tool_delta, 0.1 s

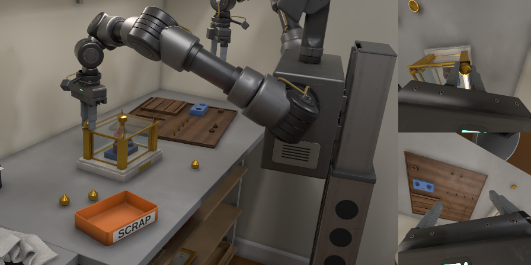R 93 340 1653, 0 100 0, 23 0 -97, 110. L -282 482 1294, 0 100 0, -72 0 70, 23. Base. Camera 1423, 3 35 94, 100 -8 0

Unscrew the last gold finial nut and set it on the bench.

R499500500 L502500500500500447490
